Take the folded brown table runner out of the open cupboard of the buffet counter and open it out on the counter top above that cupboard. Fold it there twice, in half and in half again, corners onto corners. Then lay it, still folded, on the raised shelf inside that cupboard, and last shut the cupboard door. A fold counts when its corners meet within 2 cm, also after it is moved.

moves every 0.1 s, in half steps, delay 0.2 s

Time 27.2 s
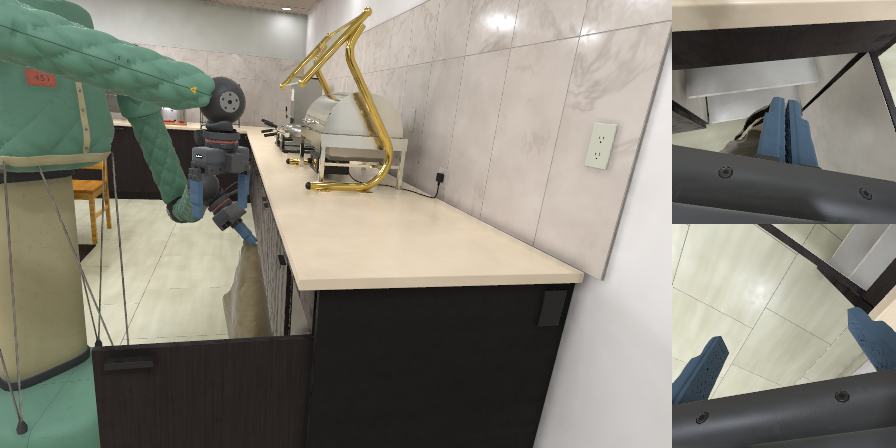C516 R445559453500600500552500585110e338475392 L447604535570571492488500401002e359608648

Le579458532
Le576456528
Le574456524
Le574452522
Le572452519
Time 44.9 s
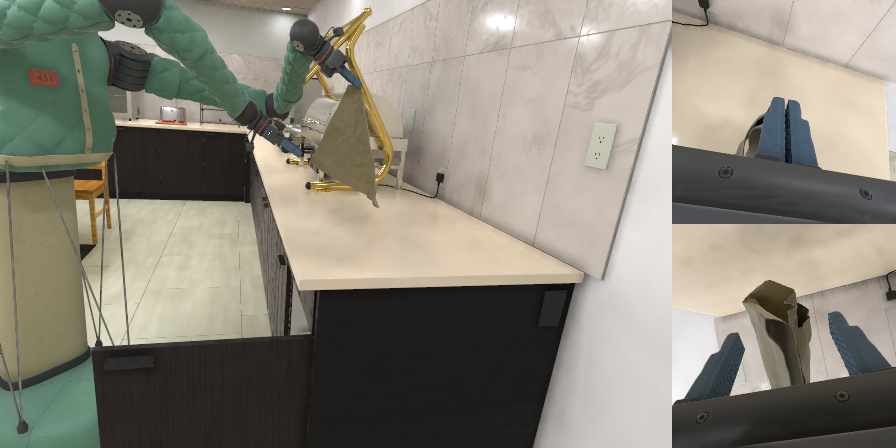C516 R472543590583554510488500599078e389457477 L515486588578556528534500406002e434508680

hold
hold
hold
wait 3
R506500498
R516502497
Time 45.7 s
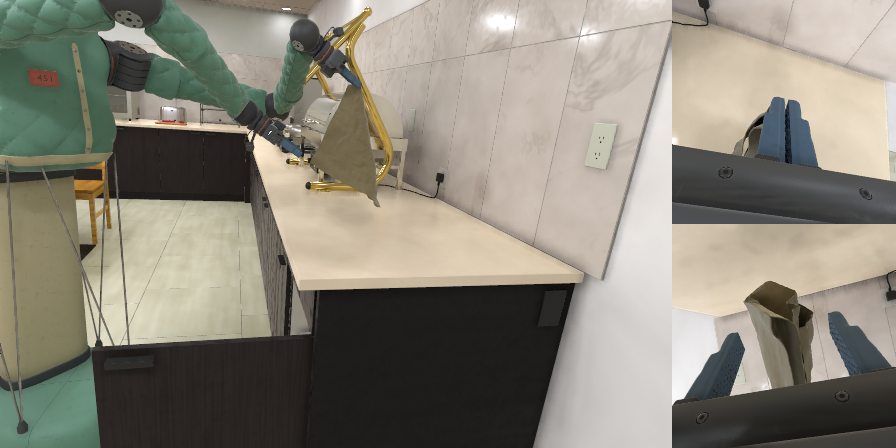C516 R472543590583554510488500599078e389457477 L515486588578556528534500406002e434508680

R526504496e508542499
R536506495502500500497e510562493
R540508493e510558501
R538506493e507534510
R528504496500500500469e507524517
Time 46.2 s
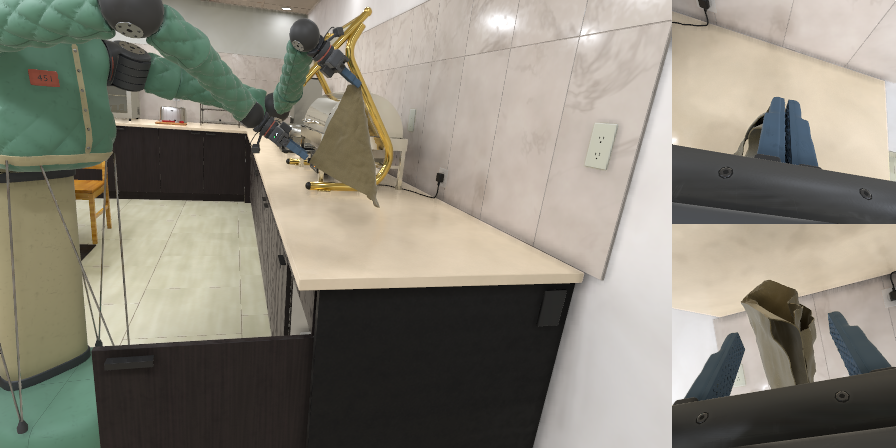C516 R480545589583554510489500599077e391465475 L515486588578556528534500406002e434508680

R516502497
hold
hold
R496496500500500500470
hold
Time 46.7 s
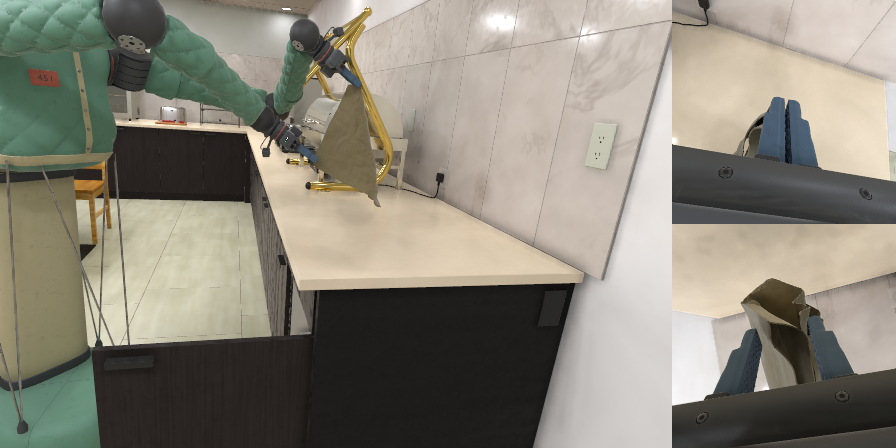C516 R486546588583555510489500599044e391467476 L515486588578556528534500406002e434508680

hold
hold
R496496498500500498493
R496496498500500498493
R498498498500500500495
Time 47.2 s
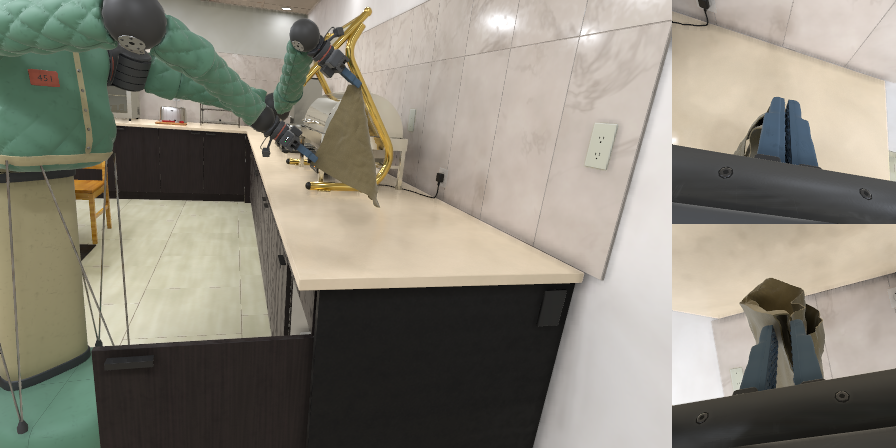C516 R486546588583554510489500599005e391467476 L515486588578556528534500406002e434508680

hold
R496496500
hold
hold
hold
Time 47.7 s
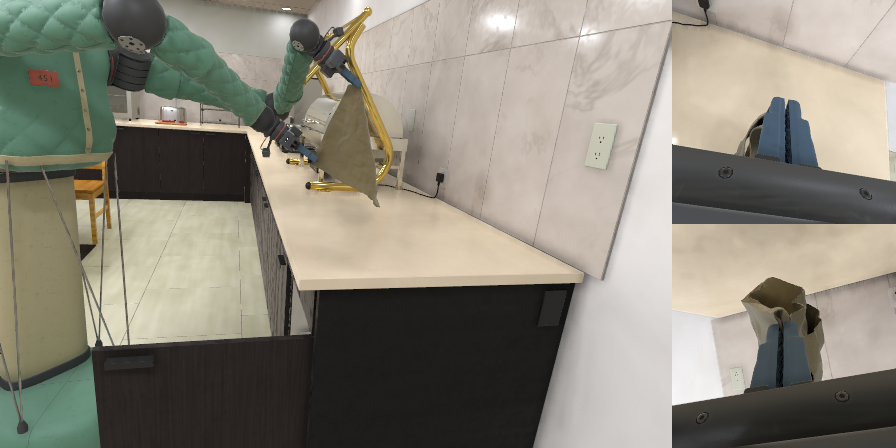C516 R486546588583554510488500599002e391467476 L515486588578556528534500406002e434508680

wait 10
R500492496496498498500 L496496506
R508486493490492497500 L497496516
R517478491484486495500 L496496532
R525470486475482494500e498486506 L495496544500500502500
R531464482469478492500e500494504 L496498554
R539460479465474491500 L499498560498500502500
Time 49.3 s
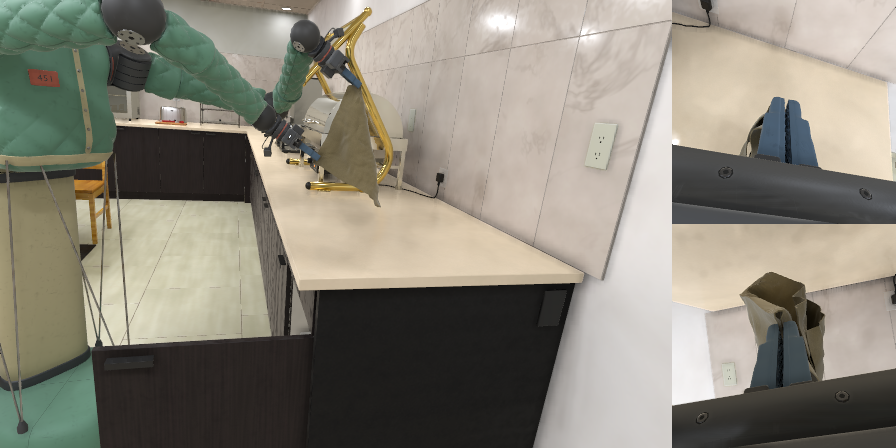C516 R489543586584553511481510598002e390462476 L515487593578556528534500406002e430506686

R540458477463472491500e497470514 L499498562
R540458477463472491500e499484508 L499498566500500502500
R539460479465472491500e499484512 L499500562500502502500
R542460477463472491500e499486512 L499502560
R545460481463472491500e501494516 L500510554498500502500
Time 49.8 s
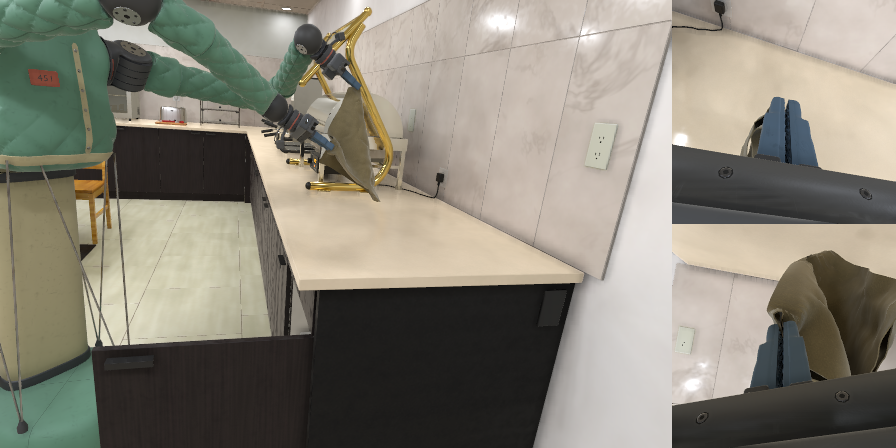C516 R500534581585551515461542582002e388453475 L516487610577557528534500406002e418498702

R547464480463472489500e505506518 L504518548
R551466484463474487500e507518517 L507530538500500502500
R555468484463474487500e512526521 L510538531500500502500
R555468486463474487500e510518529 L510544527
R555470486463474487500e511520533 L510546525498500502500
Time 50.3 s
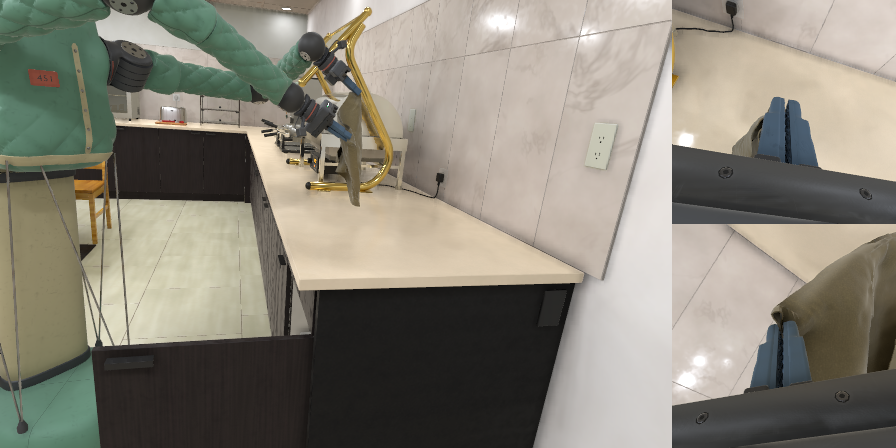C516 R514524576585548520449570550002e388452476 L518494624576559527533500406002e407490712

R555468488461474487500e510530531 L510546527
R553468488463474487500e513534533 L510544525500500502500
R547472488467476486500e513530537 L508536521
R537474489473480488500e511524537 L505530518500502502500
R525482490481486491500e511526533 L503522512
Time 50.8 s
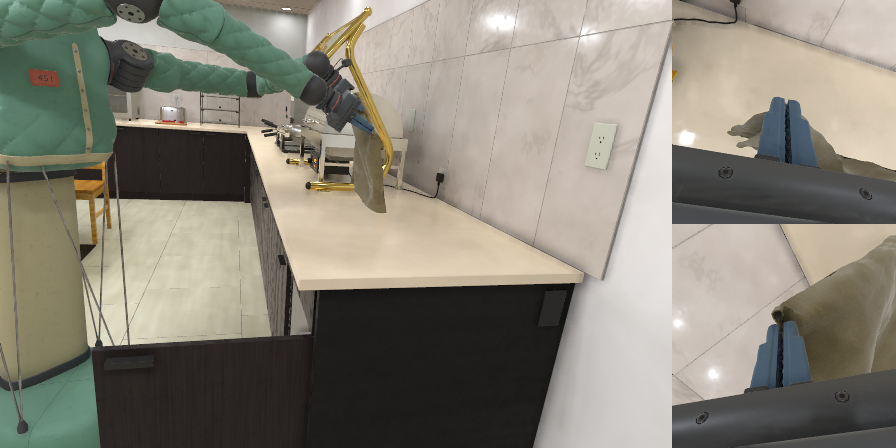C516 R532516573586546525452587506002e390455480 L522508631575560526533500406002e402486716

R513486493488492495500e512528531 L501512508
R504492498
hold
R494500498498500500500 L496496500
hold
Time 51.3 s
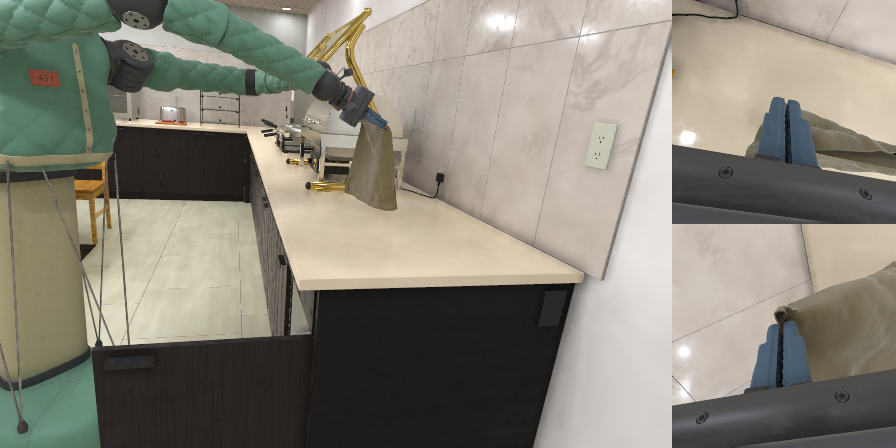C516 R537514571586545526456589493002e390456482 L523512633575561525532500405002e401485717

R494498498500500500500
hold
hold
L498494498
L498494496
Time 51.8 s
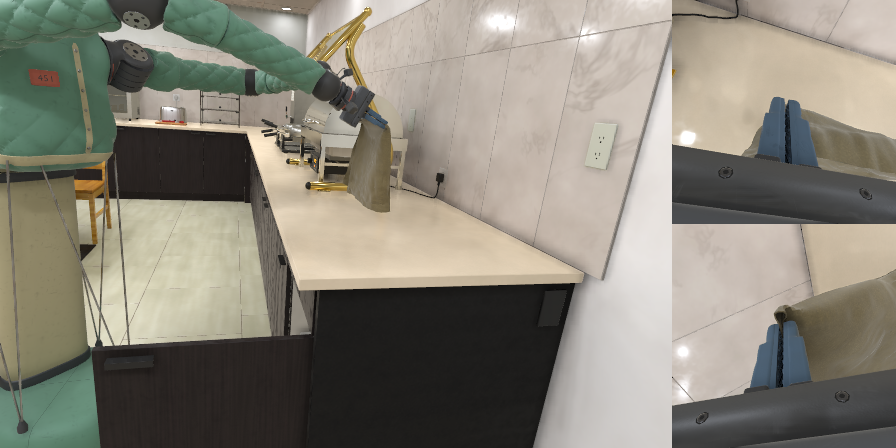C516 R537514571585545526455589493002e390456482 L523512634575561525532500405002e401485717

hold
hold
hold
R492498501 L496498500
R492508499 L494506500
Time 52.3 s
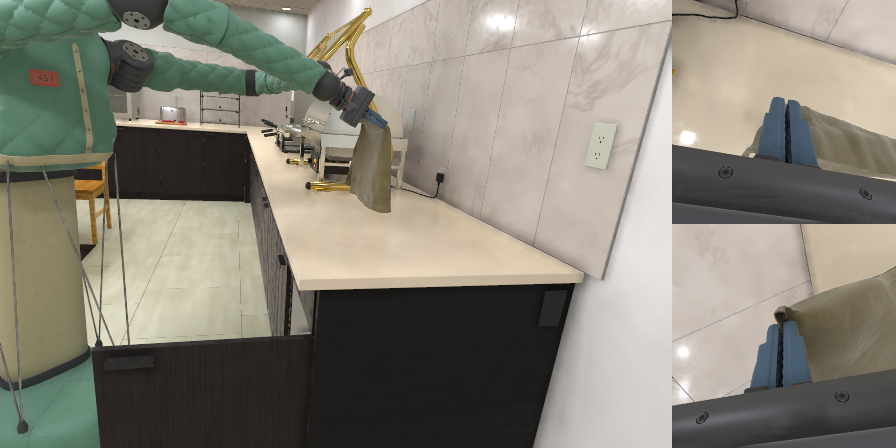C516 R537514571585545526455589493002e390456482 L523512633575561525532500405002e401485716

R490520499 L492518499
R488540497 L490536499500498500500
R484556495 L488554497
R475570494 L480570496
R467576490498500502500e508556499 L469576494498500502500
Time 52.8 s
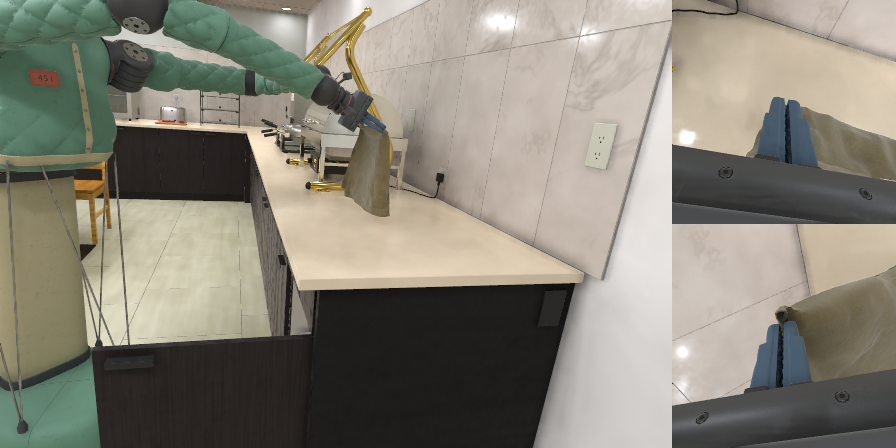C516 R535520571585545526455589493002e391463480 L522519633575561526533500406002e401485717

R453578488498500504500e505550492 L459576491498500504500
R441574486496500506500e501542484 L451574488498500504500
R433574485497500508500e498542478 L443576486498498506500
R429574483497500508500e498538478 L439574487496498506500
R431572483497500508500e499536482 L441572487496500506500
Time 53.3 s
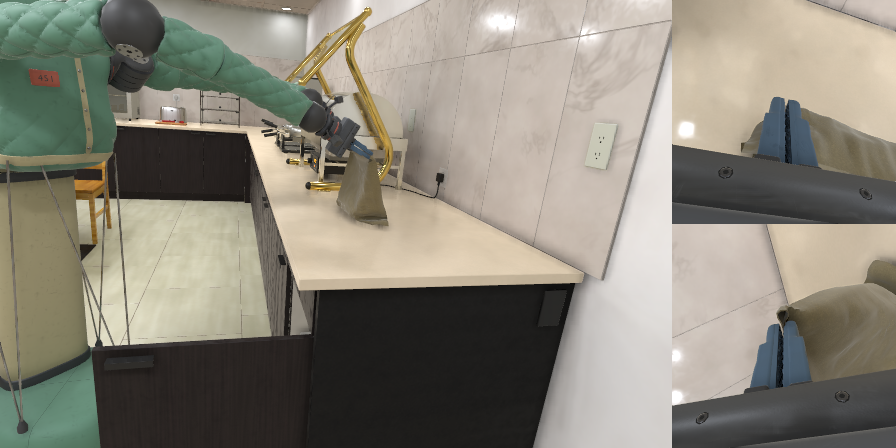C516 R523544568584549525452587491002e390474470 L511543631573564525533500406002e399484718

R431574483497500508500e497534482 L441574486498500506500
R431574483499500510500 L441576486498500506500
R431570483499498510500 L441574487498498506500
R428574481497500508500 L439574485498498506500
R431570483497500508500 L439574487498500506500
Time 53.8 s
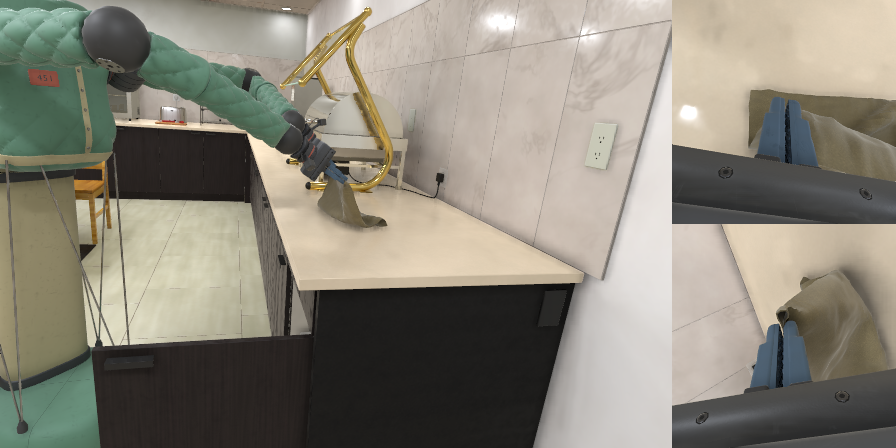C516 R506562565580555524446583490002e388482459 L497561627569568524533500406002e399486718

R433564485497500508500e495532488 L443568486497500508500
R437558487497500508500e498520496 L445562486497500508500
R441552486497500510500e498516496 L447554488497498508500
R449542486497500510500e498514496 L451544490499498508500
R451538488497500508500e498514496 L453538490499500508500
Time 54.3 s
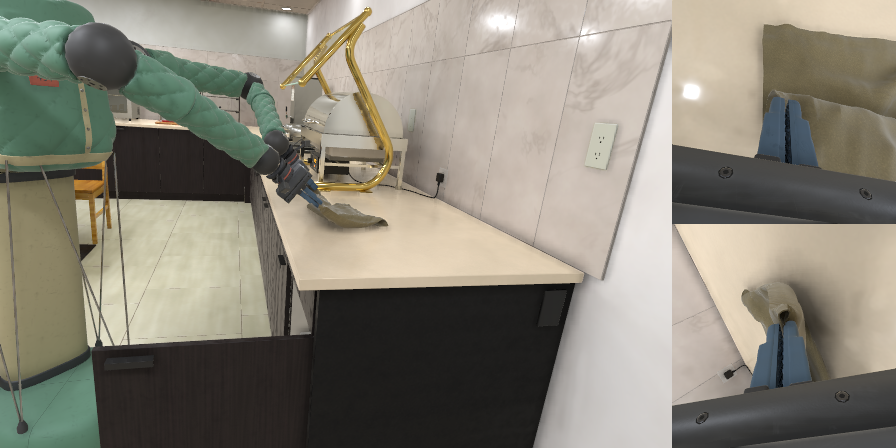C516 R488581560575562523439578487002e385489452 L481582623564573523534499406002e400490717

R455532489497500508500 L455530489497500508500
R457528491499500508500 L459528489496500506500
R465520493498500506500 L465522491498500506500
R475514494498500506500 L475516494
R484508495 L484510497498500502500
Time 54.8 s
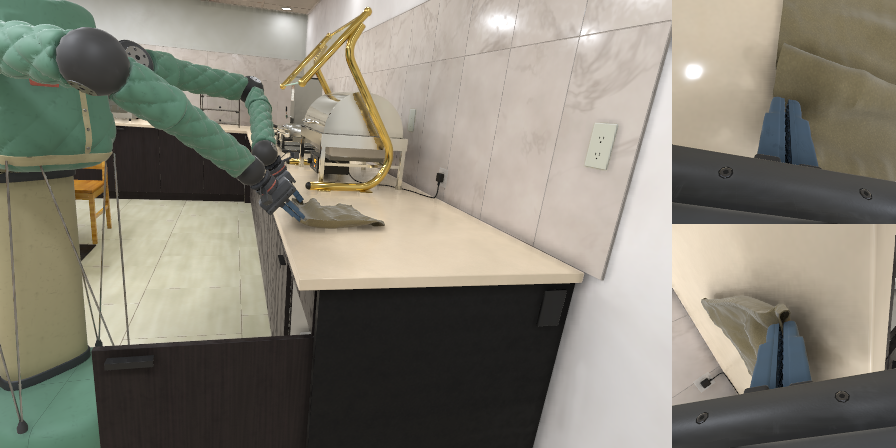C516 R477590558571568521434574486002e384492449 L471591621560578521534500406002e400494717

R490502497
L496498500
hold
hold
hold
hold
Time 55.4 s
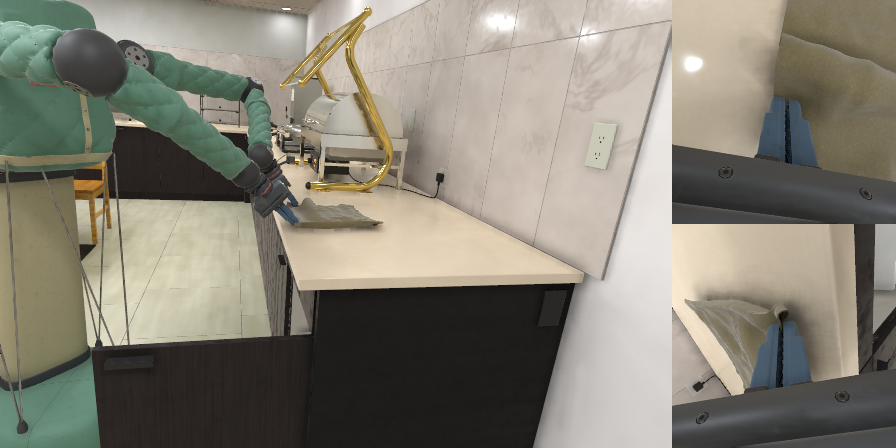C516 R475592557569569521432572486002e383492448 L468593620558579520534499406002e400494717

hold
hold
R498498498500500500510 L498496500500500500510
R498498498500500500508 L498498500500500500508
hold
R496496500
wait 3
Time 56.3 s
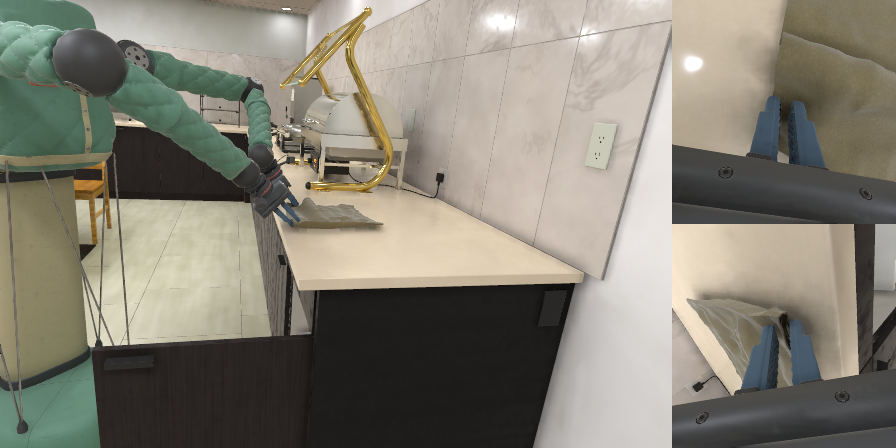C516 R475592557569569521432572486012e383492448 L468593621558579520534499406010e400494717

R498496498500500500497
hold
R498498500500500500505
R496498500
hold
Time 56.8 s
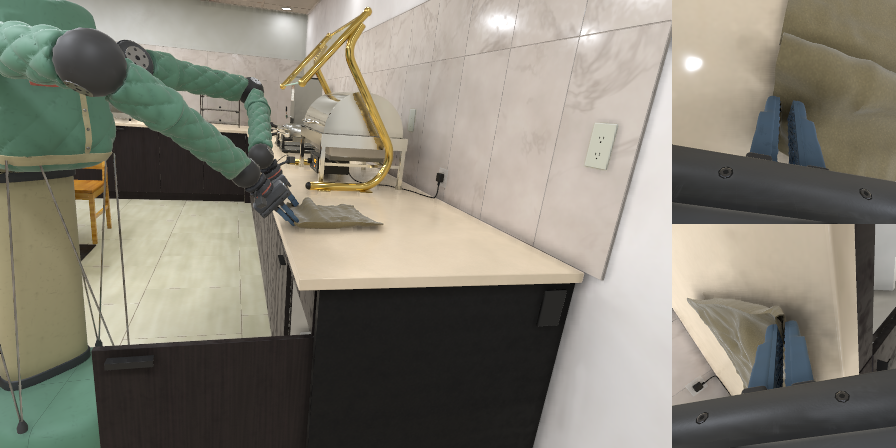C516 R475592557569569521432572486005e383492448 L468593621558579520534499406010e400494717

R498496498500500500510 L498496498500500500509
hold
hold
L496496500
R494496498 L496496504
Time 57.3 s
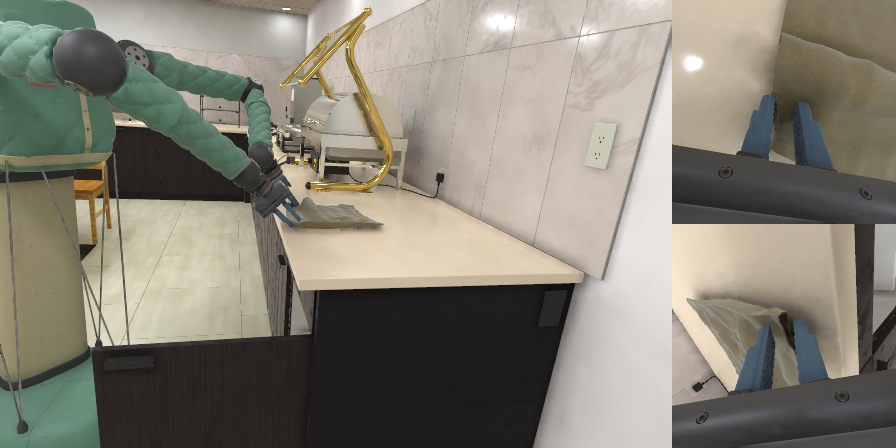C516 R475592557569570521432572486019e383492448 L468593620558579520534499406019e400494717

R488496497 L495496510
R477496494 L493496517
R469496492 L490494525
R467492490 L488490533
R467484490e498492494 L489484535
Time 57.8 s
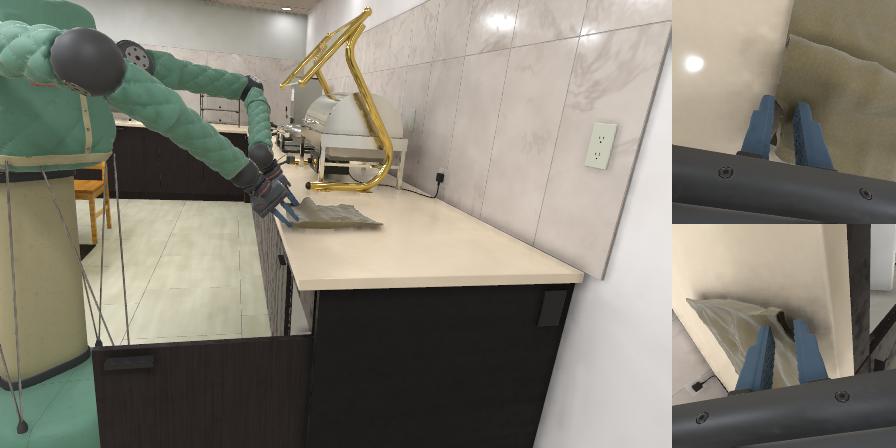C516 R471592556569569521432572486019e382492446 L468593624558579520534499406019e399490718

R473466492e497472492 L488466533
R482442495e500456496 L488442533
R488434497 L490432531
R492442499 L492442523
R494464498 L495462512
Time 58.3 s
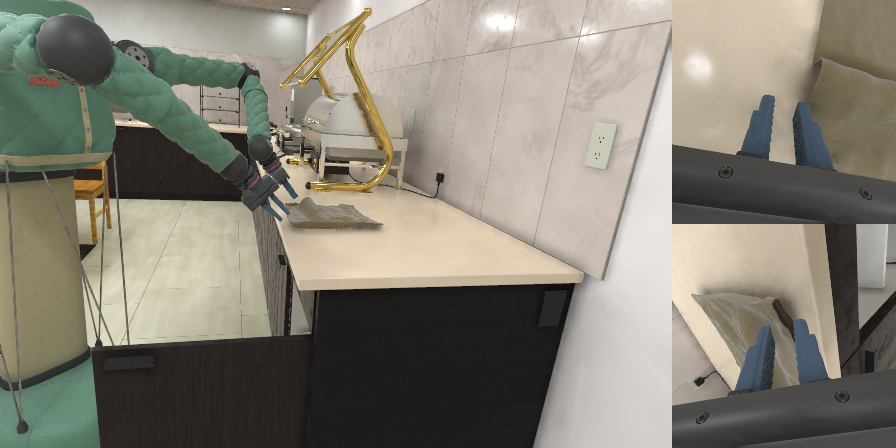C516 R466583554569569521432572486019e380483441 L465584632558579520534499406019e392473722

R498482498 L498482504
hold
L498498500
hold
hold
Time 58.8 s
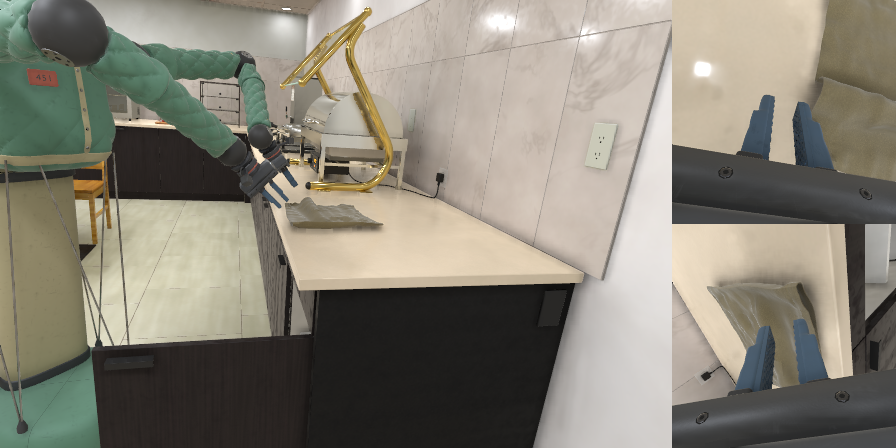C516 R465577554569570521432572486019e380479441 L465578635558579520534499406019e390468723

hold
hold
R498498498 L496496498
hold
hold
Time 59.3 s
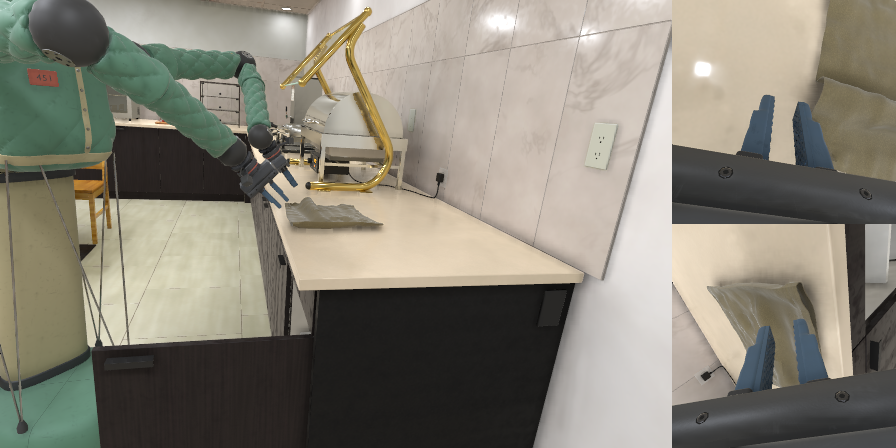C516 R465577554569570521432572486019e380480441 L465578635558579520534499406019e390468723

hold
R498496506496496498500 L504496502
R503496516492490497500 L512496503500500502500
R510496529487482493500 L524496504500500504500
R515496541481474491500e527470564 L537496507498502504500
R518494553475468490500e533458586 L547496508496502506500
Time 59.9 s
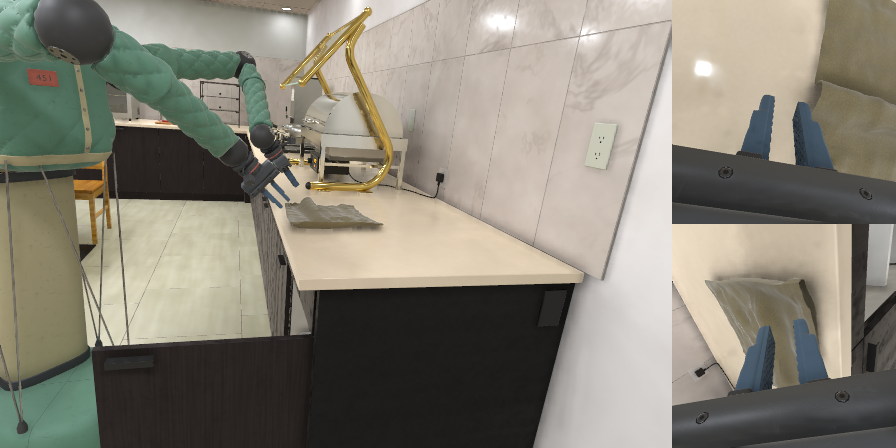C516 R467577559569569523436573474019e382477445 L469578636556580520534500406019e390469722

R523494560471464488500e531456592 L555496510498502506500
R523496562471464488500e526486578 L555496508498502506500
R523494560471464488500e521512561 L555496506496504506500
R521494561471462488500e518520555 L557494506496504506500
R521494559471462488503e519522559 L555494506498502506503
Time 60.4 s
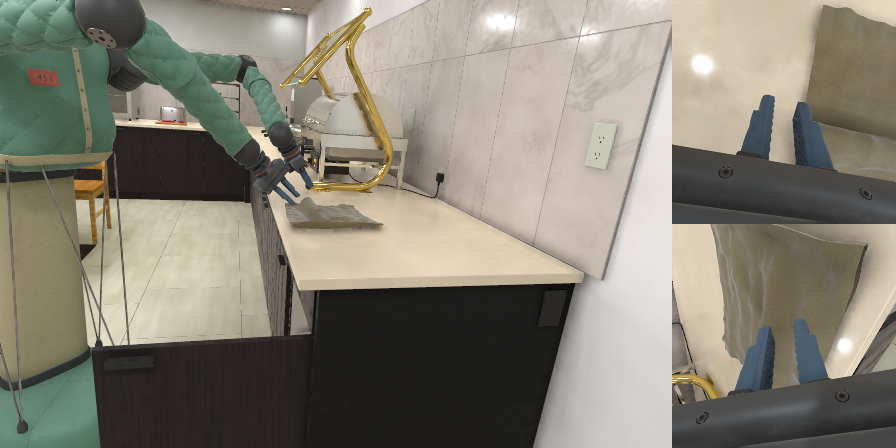C516 R473577574568568527456567440019e388470463 L483578638552584517531500405019e392473722

R517498563471462488500e519530561 L553496508498502506500
R511502565473462486500e517532559 L549500508496502506500
R503504568473462484500e514536555 L543504507496502506500
R495506569473462484500e514544555 L539506505498502506500
R489510567473464484500e512548553 L534506503498502506500
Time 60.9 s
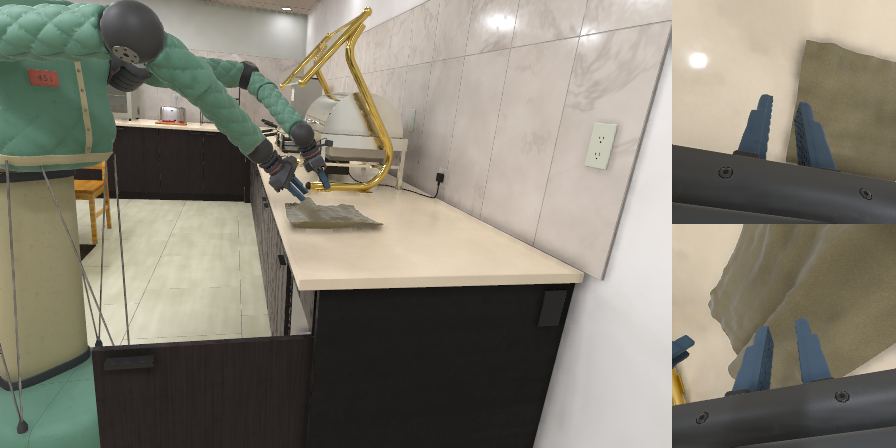C516 R478578591566568532491550414022e392476476 L498579640546588514529499404022e395480720

R485514569473464484500e510554551 L530510500497504508503
R483512569473464482503e508552554 L528512502496504506500
R483510565475464484500e506546550 L528510502498502506500
R487508541485478489500e502558526 L516506501
R495500512e498566502
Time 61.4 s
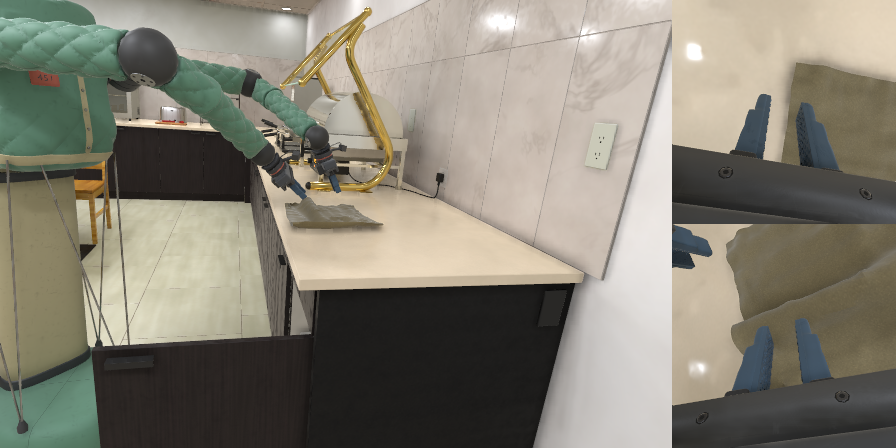C516 R475582610564568537528525407022e394487486 L507583641540591511527499404025e399487718

Re493572487
R496492496500500500500e491568487
Re489576493
Re488576495
Re488574503
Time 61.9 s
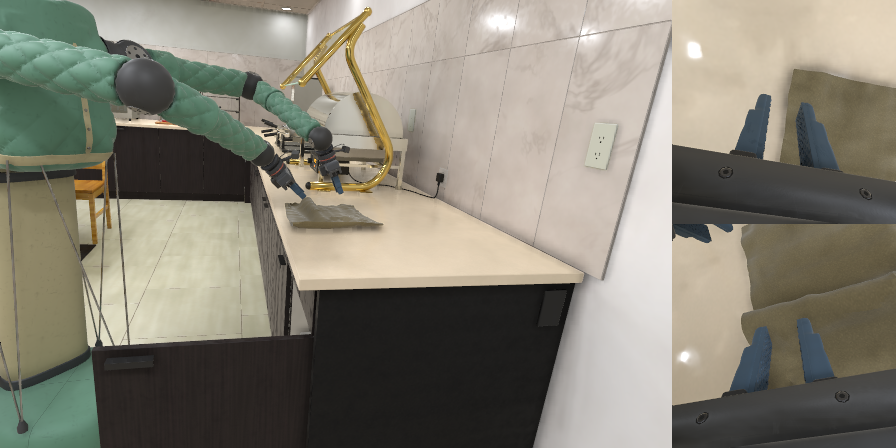C516 R475582612564567537531522407025e392504481 L508583641540591511527500404025e400488717

R498498500e484574499
Re482574501
Re483574509
Re481572512
Re479572514
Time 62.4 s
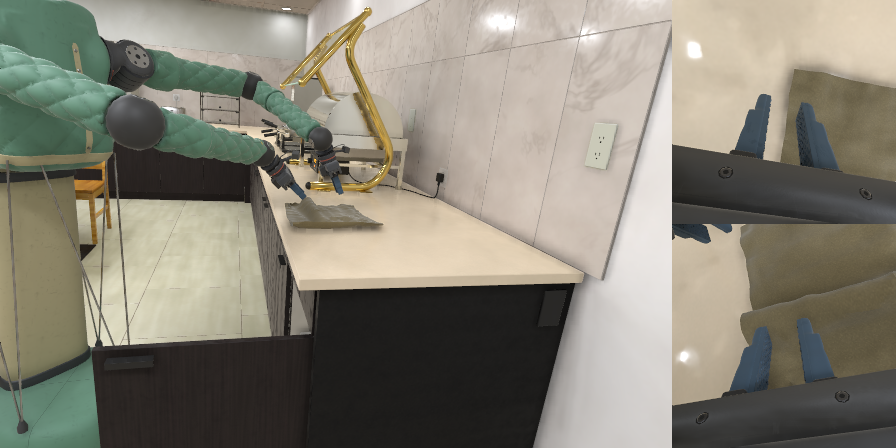C516 R475582612564568537531522407025e387522478 L508583641540591511527500404025e400488718

Re477572518
Re475570520
Re474568524
Re472570528
R496498502500498498500e474562530
